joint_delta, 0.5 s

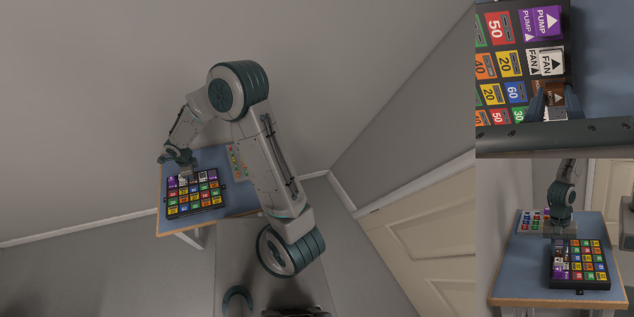R joints -28 37 24 112 -26 36 -32, 383 346 57, 1 0 -100, 98 19 1, 27. Torso joints 509. Camera -5 145 711, 59 -3 -81, -5 -100 0

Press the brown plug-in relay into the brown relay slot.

R502502500503500497499473 T498
